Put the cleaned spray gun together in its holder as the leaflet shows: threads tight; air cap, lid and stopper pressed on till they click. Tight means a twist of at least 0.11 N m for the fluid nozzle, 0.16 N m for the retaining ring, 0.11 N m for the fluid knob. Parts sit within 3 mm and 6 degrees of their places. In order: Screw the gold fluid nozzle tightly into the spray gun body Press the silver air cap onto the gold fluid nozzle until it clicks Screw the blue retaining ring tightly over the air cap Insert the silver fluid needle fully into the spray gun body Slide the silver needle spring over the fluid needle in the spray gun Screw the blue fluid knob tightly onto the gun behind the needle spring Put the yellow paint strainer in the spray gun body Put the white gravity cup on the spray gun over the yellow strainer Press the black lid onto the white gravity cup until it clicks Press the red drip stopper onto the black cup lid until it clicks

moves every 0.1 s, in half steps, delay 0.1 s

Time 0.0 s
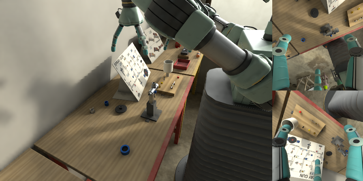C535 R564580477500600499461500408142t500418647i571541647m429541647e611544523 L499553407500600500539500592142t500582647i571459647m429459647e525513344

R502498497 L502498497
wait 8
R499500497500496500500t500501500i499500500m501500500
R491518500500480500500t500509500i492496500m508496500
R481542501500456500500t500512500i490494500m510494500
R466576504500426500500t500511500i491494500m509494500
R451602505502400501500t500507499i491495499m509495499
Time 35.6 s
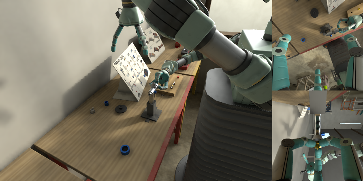C535 R526620434455499411572441464013t500485631i513505631m489509631e615608516 L499553407500600500539500592142t500582647i571459647m429459647e525513344

R501498498426498350500
R501498498426498350500
R501498498424498349500t500508495i485499491m509487491
R501498498425500352500
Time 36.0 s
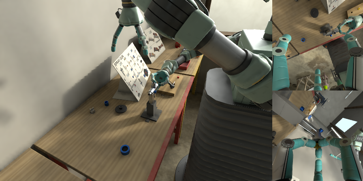C535 R526620434456499410508400497013t500485631i513503631m489510632e612600519 L499553407500600500539500592142t500582647i571459647m429459647e525513344

R501498498434500369500i483501490m507483490
R501498498445500391500i483504490m506480489
R501500498458500416500
R498502499469500437500i484509492m505477489
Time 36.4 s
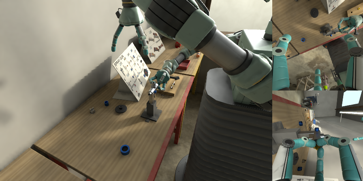C535 R527620434455499411446421528012t500486631i512498630m492514631e608593520 L499553407500600500539500592142t500582647i571459647m429459647e525513344

R498502499481498460500t500510495i482509492m506476489
hold
R498502499496500491500
hold
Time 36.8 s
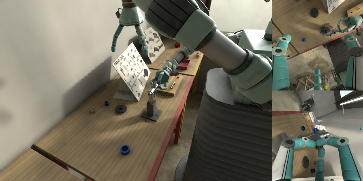C535 R527620434455499410430438535012t500487631i511497631m493516631e607590520 L499553407500600500539500592142t500582647i571459647m429459647e525513344

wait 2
R497500501t500507495i487506493m505481491
R499500502t500503499i496501498m503495498
Rt500499500i501500500m499500500
R502500505t500498500i502501500m498501500
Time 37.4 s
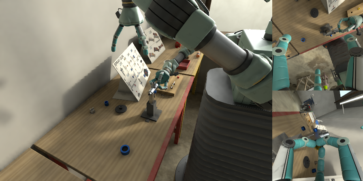C535 R527620434455499411430439536012t500487631i512497631m495516631e607590520 L499553407500600500539500592142t500582647i571459647m429459647e525513344

R507500513t500496500i502503500m495502500
R512498520t500496500i503504500m495502501
R518498529t500493500i508511500m491499501
R520496534t500494501i508512500m491496501
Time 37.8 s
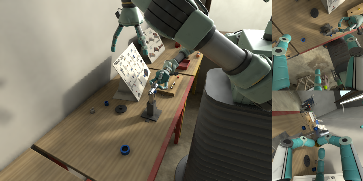C535 R527620436455499411430439536020t500482631i516500631m490518631e608590521 L499553407500600500539500592142t500582647i571459647m429459647e525513344

R517496528i504510501m493495501
R512496516i500505501m496497500
Rm498498500
hold
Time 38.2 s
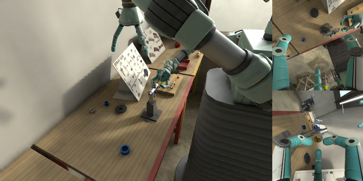C535 R529620440455499411430439536030t500477632i521511632m481513632e611588523 L499553407500600500539500592142t500582647i571459647m429459647e525513344

Rm499499500
hold
Rt500502500i498499500m501499500
R503498499t500502499i497499499m503498499
Rt500501500i498499500m501499500
R502498501t500502499i497499499m503498499
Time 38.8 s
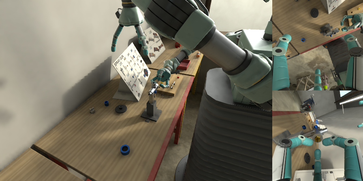C535 R530620440455499411430438536026t500479632i519511632m482511632e611588523 L499553407500600500539500592142t500582647i571459647m429459647e525513344

R503498499503500506500t500499501i501501501m499500501
R499498493517500535500t500501500i498499499m503498499
R496498486535500568500t500500501i501500501m499501501
R493498480549500596500
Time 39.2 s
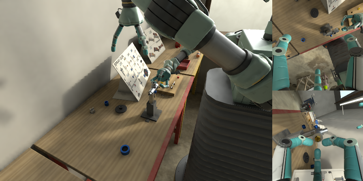C535 R530620441455499411434432534024t500479632i517510632m483509632e612589523 L499553407500600500539500592142t500582647i571459647m429459647e525513344

R492498477557500610500
R492498477559502616500
R492496477559502618500
R490498476561502619500
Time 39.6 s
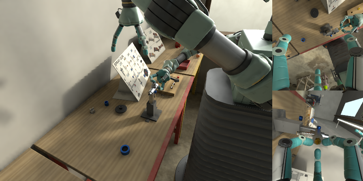C535 R528620438455499410481402510026t500479633i518510632m482511633e613595521 L499553407500600500539500592142t500582647i571459647m429459647e525513344

R492496477559502616500e495540484
R494498483543502586500e493528487
R498498487526500551500e495516493
R499496493512500523500
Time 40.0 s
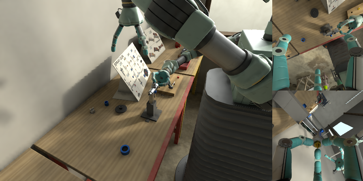C535 R527620435455499411535408483026t500479633i518510632m482511633e613601519 L499553407500600500539500592142t500582647i571459647m429459647e525513344

hold
hold
R501498498
R501498498503500506500t500504500i496498500m504498500
R501498498522500542500t500505500m504497500
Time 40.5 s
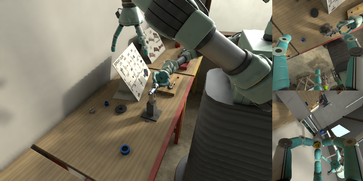C535 R527620434455499411541411480026t500479633i518510632m482511633e613602519 L499553407500600500539500592142t500582647i571459647m429459647e525513344

R500498496539500577500t500505500i496498500m504497500
R500498496539500577500t500504500i496498500m504497500
R501498494t500504500i496498500m501500500
R500498496510500519500t500499500i499499500m502500499
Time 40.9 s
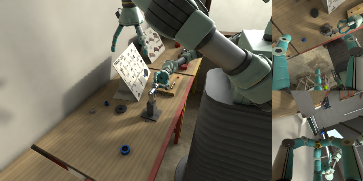C535 R527620434456499410563428469016t500485633i514508633m486508633e614604518 L499553407500600500539500592142t500582647i571459647m429459647e525513344

R501498494497500494500t500503496i494496495m508497494
R500496496483500465500t500507494i490493491m514493490
R500498496471500442500i490494492m513494491
R501498498462500426500t500506497m512494493
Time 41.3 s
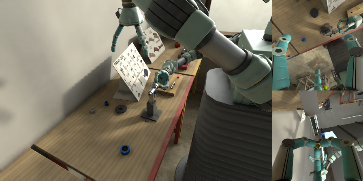C535 R527620434456499410566432468014t500486631i513507632m486507632e614605518 L499553407500600500539500592142t500582647i571459647m429459647e525513344

R501500498458500416500
R501500498458500416500m510493493
R501500498461500418500t500506496i488497493m510491492
R499500497466500430500t500506496i487497492m510489491
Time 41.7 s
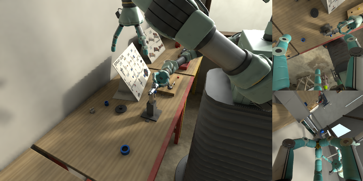C535 R527620434455499411534407484012t500487631i514505631m489509632e613602519 L499553407500600500539500592142t500582647i571459647m429459647e525513344

R500498496472500443500t500507495i485497490m511487489
R500498496480500461500t500508495i483498490
Ri483499490m510484489
R502498497i482500490
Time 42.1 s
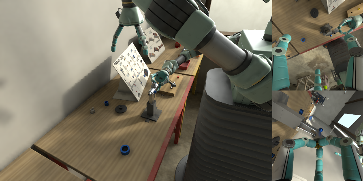C535 R526620434455500411502400499013t500487631i515503631m490512632e611598519 L499553407500600500539500592142t500582647i571459647m429459647e525513344

Rm509482488
hold
Ri482502489m509481487
Rt500506496i487499492m509487491
Rt500502499i495500498m503495498
R503498499t500499500i501500500m499500500
Rt500498500i502501500m498501500
R503498502t500496500i503502500m496502500
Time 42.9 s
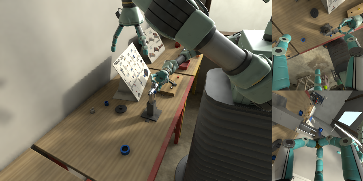C535 R527620434455499411498400502014t500487631i515503632m490513633e611598520 L499553407500600500539500592142t500582647i571459647m429459647e525513344

R508498511t500495500i504503500m496502500
R512498520t500493500i505506500m493501500
R517498530t500495501i503506501m494499500
R520498534t500496501m495498500
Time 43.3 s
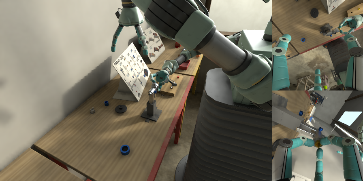C535 R527621436455500411498400502024t500481631i519506632m485514632e612598520 L499553407500600500539500592142t500582647i571459647m429459647e525513344

R518496526i500503501m497498500
R512496516
Ri500501500
hold
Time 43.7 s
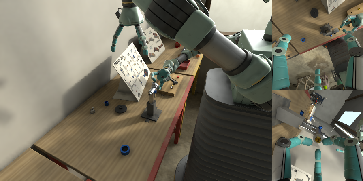C535 R530621440455499411498400502030t500477632i520511633m480512632e616596522 L499553407500600500539500592142t500582647i571459647m429459647e525513344

R501498498
hold
hold
Rt500493506i506504506m494503506
Rt500480513i522513515m478512515
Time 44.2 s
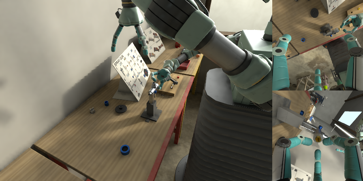C535 R530621441455499411498400502031t500476633i520511633m480512633e616596522 L499553407500600500539500592142t500582647i571459647m429459647e525513344

Rt500459515i536521515m464520515
Rt500455508i542524507m458524507
Rt500465501i528516500m472516500
Rt500481497i516509497m484509497
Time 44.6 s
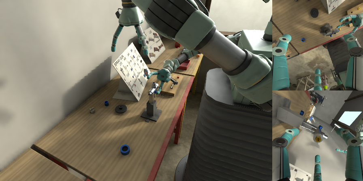C535 R530621440455499411498400502124t500431649i561535649m439535649e616596522 L499553407500600500539500592142t500582647i571459647m429459647e525513344

Rt500492498
Ri503502499
hold
R500492500m499501500
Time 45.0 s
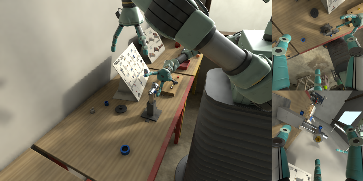C535 R530621440455499411498400502142t500418646i570540647m430540647e616596522 L499553407500600500539500592142t500582647i571459647m429459647e525513344

R496470511
R488438525
R481396547
R474362563503500499500
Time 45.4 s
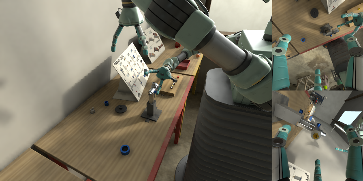C535 R529616443455499411498400502142t500418646i571541647m429541647e616594522 L499553407500600500539500592142t500582647i571459647m429459647e525513344

R474340575513500493500
R482330581526502487500
R508334587545504477500e536322522
R538346591562506468500e556326515
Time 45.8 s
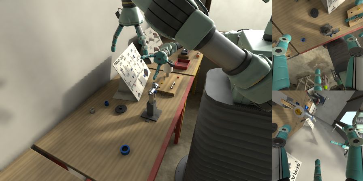C535 R525594454455507411494400495142t500418646i571541647m429541647e616578526 L499553407500600500539500592142t500582647i571459647m429459647e525513344

R581378592573508463500e585342509
R616414588580510460500e605364502
R646452580584510458500e610390496
R660484567584510458500e606416491
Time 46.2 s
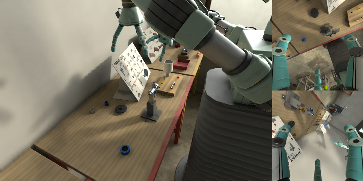C535 R536578467457545421477411461142t500418646i571541647m429541647e628554529 L499553407500600500539500592142t500582647i571459647m429459647e525513344

R663518544585510456500e594434489
R657546519582510457500
R631560496572508462500
R599562483559506469500
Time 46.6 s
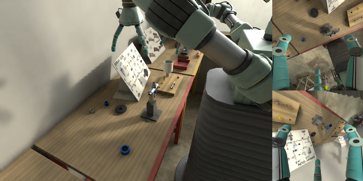C535 R560581475467580450459440431142t500418646i571541647m429541647e644543528 L499553407500600500539500592142t500582647i571459647m429459647e525513344

R562546480541502480500
hold
hold
hold
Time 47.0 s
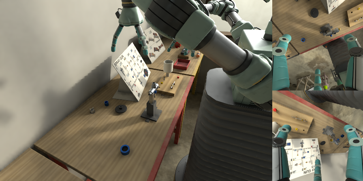C535 R569588474476592469452461422142t500418646i571541647m429541647e645538526 L499553407500600500539500592142t500582647i571459647m429459647e525513344

hold
R502498497500500500500
hold
B500500501
B502503509
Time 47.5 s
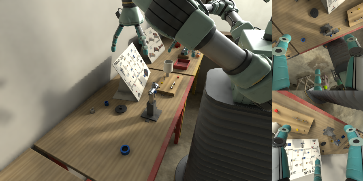C535 R570589474476592470452462421142t500418646i571541647m429541647e645538526 L499553407500600500539500592142t500582647i571459647m429459647e525513344

B505509525
B508515543
B511520557
R495496488 B513523567
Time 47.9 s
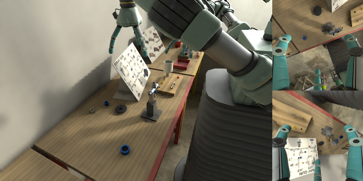C535 R563589469478592468457461419142t500418646i571541647m429541647e633537525 L496553398500600499533501594142t500582647i571459647m429459647e525513336

B514525571
B513525570
B511522562
B509517549
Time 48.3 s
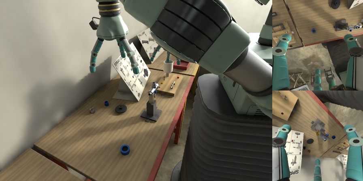C535 R539589446485592465473462412142t500418646i571541647m429541647e599537516 L486554364501600500515500599142t500582647i571459647m429459647e528513309

B506511532
B503505516
B503503514
B508506525
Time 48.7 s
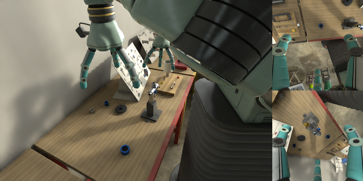C535 R529588432488592464482462409142t500418646i571541647m429541647e582538509 L485553345500600500505500600142t500582647i571459647m429459647e532513296

B514511543
B518515558
B520517568
B521519572
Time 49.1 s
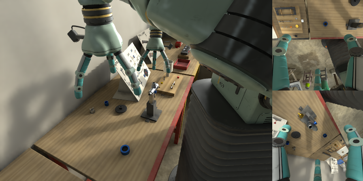C535 R519589421492592462492461408142t500418646i571541647m429541647e562537500 L485553331500600499494501600142t500582647i571459647m429459647e535514284

B521518569
B519516562
B515512550
B510508534
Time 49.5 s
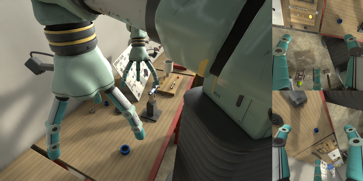C535 R502589393499592462509462408142t500418646i571541647m429541647e531538481 L486554297500600500475500597142t500582647i571459647m429459647e545513263

B504504516
hold
hold
hold
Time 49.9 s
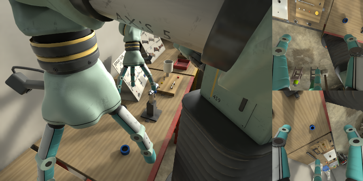C535 R499589384502592462515462409142t500418646i571541647m429541647e522538474 L488553287500600500469500595142t500582647i571459647m429459647e550513257

hold
hold
hold
hold
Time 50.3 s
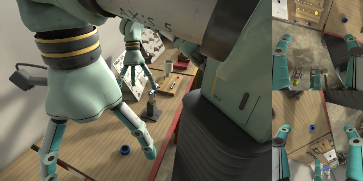C535 R499589385502592461515462409142t500418646i571541647m429541647e522538474 L488553288500600500469500595142t500582647i571459647m429459647e549513258

hold
hold
hold
hold
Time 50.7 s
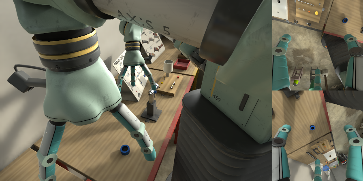C535 R499589385502592461515462409142t500418646i571541647m429541647e522538474 L488553288500600500469500595142t500582647i571459647m429459647e549513257

hold
R480512512504488505500t500505500i497498500m504498500
R454528529508476511500t500513500i490494500m510494500
R418550552512456516500t500512500m510494500
